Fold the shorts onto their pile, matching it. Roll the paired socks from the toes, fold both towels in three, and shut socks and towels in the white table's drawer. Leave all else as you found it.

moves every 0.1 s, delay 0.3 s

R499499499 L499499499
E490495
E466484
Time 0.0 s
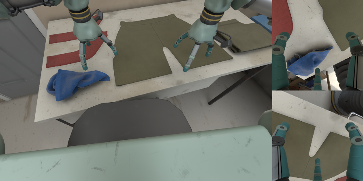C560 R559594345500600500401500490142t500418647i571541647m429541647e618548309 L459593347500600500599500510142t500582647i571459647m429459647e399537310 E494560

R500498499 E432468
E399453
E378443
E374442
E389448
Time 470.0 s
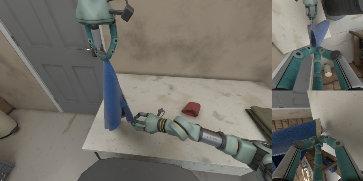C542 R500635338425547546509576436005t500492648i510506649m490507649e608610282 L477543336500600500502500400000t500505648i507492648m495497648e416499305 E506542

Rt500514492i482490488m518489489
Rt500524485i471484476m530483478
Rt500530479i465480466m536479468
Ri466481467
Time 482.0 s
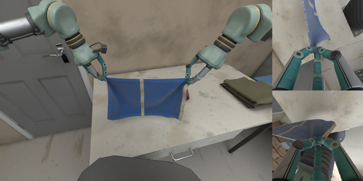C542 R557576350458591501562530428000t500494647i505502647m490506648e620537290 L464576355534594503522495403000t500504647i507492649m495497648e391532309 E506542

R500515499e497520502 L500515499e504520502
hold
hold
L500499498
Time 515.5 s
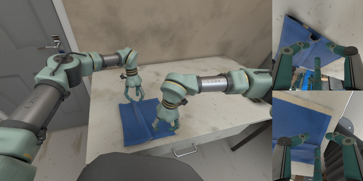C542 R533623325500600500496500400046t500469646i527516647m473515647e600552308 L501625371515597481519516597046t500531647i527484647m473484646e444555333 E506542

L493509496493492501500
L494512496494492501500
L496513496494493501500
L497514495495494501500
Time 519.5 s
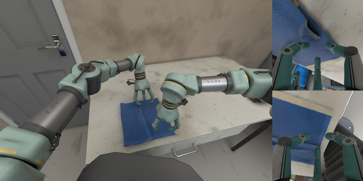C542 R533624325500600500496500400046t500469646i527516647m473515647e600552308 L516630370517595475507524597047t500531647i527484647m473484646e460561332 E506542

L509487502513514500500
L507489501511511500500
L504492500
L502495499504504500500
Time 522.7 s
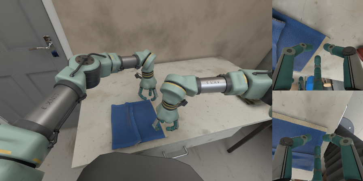C542 R533626325500600500496500400030t500475645i519511645m481511644e600553309 L521627372510599494534502594030t500525645i518489644m481489644e461555332 E506542

R499516498 L502514500504511505500i504498501
R498515498 L502514500503510504500
R498514498 L502512499503509504500
R498511499 L502510499503507503500
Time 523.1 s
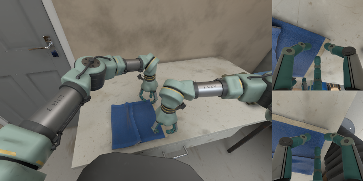C542 R532630324500600500496500400039t500472646i524514646m476514646e599556309 L522631372505600496543501590039t500528647i523487647m476486646e464556331 E506542

R499509498 L501507499502506503500
L500504499
R499502499 L499501499501502501500
hold
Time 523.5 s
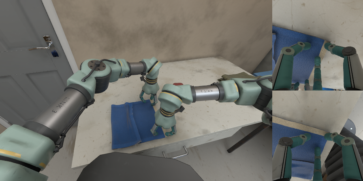C542 R532635324500600500496500400040t500472646i524514646m476514646e599559309 L522635373501600499551500586041t500528647i525486647m476486646e467558330 E506542

hold
hold
R499500500t500503500i497498500m503498500 L499500498t500495500i496502500m503502500
R499501501t500504500i496498500m504498500 L499502497i495503500m504502500
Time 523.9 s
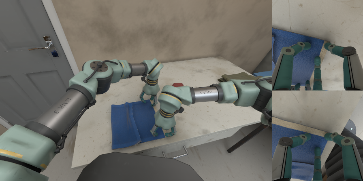C542 R532636324500600500496500400040t500472646i524514647m476514646e599561309 L523636373500600500554500584041t500528647i525486647m476486646e469559330 E506542

Rt500504500i496497500m504498500 L499502496t500495500i495503500m504502500
R499501501t500504500i496497500m504498500 L499501496t500495500i495503500m504502500
R499500501t500504500i496497500m504498500 L500500496t500495500i495503500m504502500
R498500502t500505500i496498500m504497500 L500500496t500495500i495503500m504502500
Rt500505500i496498500m504497500 L500500496t500495500i495503500m504503500
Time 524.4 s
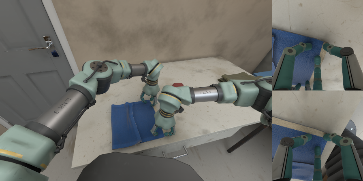C542 R532636325500600500496500400034t500475646i521512647m478513646e598561309 L523636373500600500553500584032t500523647i521488647m479487646e469559330 E506542

R499500502t500505500i496498500m504497500 L499500496t500495500i494503500m504503500
R499500501t500505500i496498500m504497500 L499500496t500495500i494503500m505503500
R499500501t500506500i496497500m504497500 L499500496t500495500i494503500m505503500
R499501501t500506500i496497500m505497500 Lt500494499i494503499m506503499
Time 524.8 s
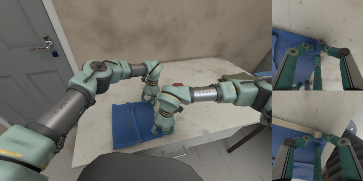C542 R532636325500600500496500400024t500479647i517510647m482510647e598561310 L523636372500600500554500584022t500517647i516491647m482489647e468559330 E506542

R499501501t500507499i496497500m505497500 L499501497t500494499i494503499m506503499
R499501501t500507499i495497500m505497500 L500501496t500493499i493503499m503501499
R499501501t500502499i495497499m506497499 Lt500494497i491504495m508505496
R499501501i496497499m506497499 Lt500484491i478512485m522513487
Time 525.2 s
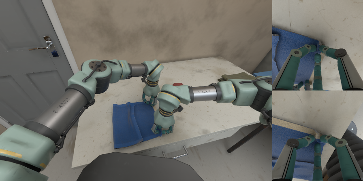C542 R532636326500600501496501400014t500485648i512507647m487507647e598561310 L523636371500600500554500584013t500512647i511494648m485491648e468559331 E506542

Ri498498499m507497499 L499501497t500475484i467519473m532519476
Rt500502499i497498498m503499498 Lt500472481i465520469m533520472
Rt500513494i484491490m515492490 Lm531519473
Rt500522487i472484479m526486479
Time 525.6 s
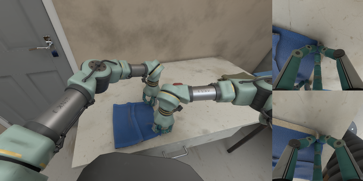C542 R531636327500600500496500400010t500486647i512507648m490505648e598561310 L523636371500600500554500584006t500510647i509495647m490493646e468559331 E506542

Rt500527482i466481471m532482471
hold
Rt500524484m530485473
Rm530485474
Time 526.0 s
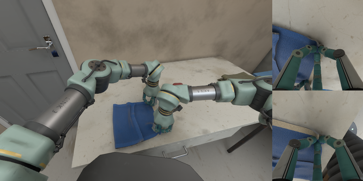C542 R531636327500600500496500400002t500490645i509505646m493502645e597561310 L523636370500600500554500584004t500509646i508495647m491494646e467559331 E506542

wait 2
R498496499500499499500 L497496499500502500500
R497492499500497499500 L496492498500503499500
R495486498501495499500 L494486498500506498500
R494481497501493499500 L493481498499508497500
R492478496502491498500 L491477497499510497500m530518474
R490477496502489498500 L489476496499511496500
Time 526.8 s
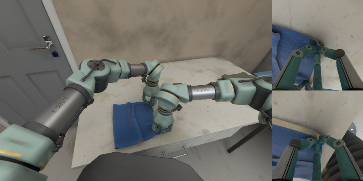C542 R531635327501600500499500400001t500491645i509505646m493500645e597559310 L523635370501600500556500583004t500509646i509495647m491494646e466557331 E506542

R489478496502488497500 L488477496499513496500
R488480496502487497500 L487479497499514496500
R487482495502487496500 L486482496500515495500
R485484494502486496500 L484483496500515495500
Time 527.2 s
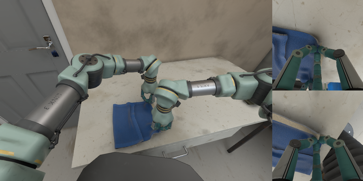C542 R528628326502600503509502400001t500491645i509505646m493500645e594554312 L520628370504600499565498576004t500509646i508495647m491494646e460553332 E506542

R483485494502484495500 L481485495501516494500
R480486493502482494500 L479486495500518493500
R478487493503481494500 L477487494501520493500
R477489492503480493500i469481473 L476488494500521493500
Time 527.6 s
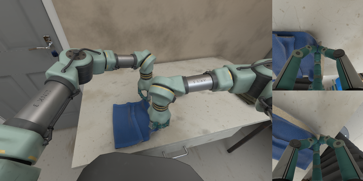C542 R524624325506600505524504403001t500491645i508506646m493499645e588548314 L516623369509600498576495565004t500509646i508495647m491495646e452550332 E506542

R477491493503480493500 L475490494501521493500
R477494493503481493500 L476493494501520492500
R477496493502481493500 L476496494502519492500
R476499493501482493500 L476499493502519492500
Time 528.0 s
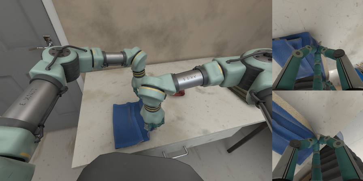C542 R518620323511599510544504410001t500491645i508506646m493499645e578543316 L509620367516599495588488547004t500509646i508494647m491495646e441548332 E506542

R476502493501482492500 L476502493503519492500
R476504493501483492500 L475504493504518492500
R477506493501483492500 L476506493504518492500
R478506493501483492500 L477507494504517492500
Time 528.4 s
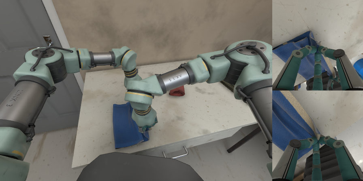C542 R511620322517598514561501421001t500491645i508506646m493499645e567539318 L502619366523597494594480528004t500509646i508494647m491496645e430550331 E506542

R480507494501484492500 L479508494503517493500
R483508495500485492500 L482508495503515493500
R486508495500486493500 L485508495504514493500
R489509496500487493500 L488509496505513493500
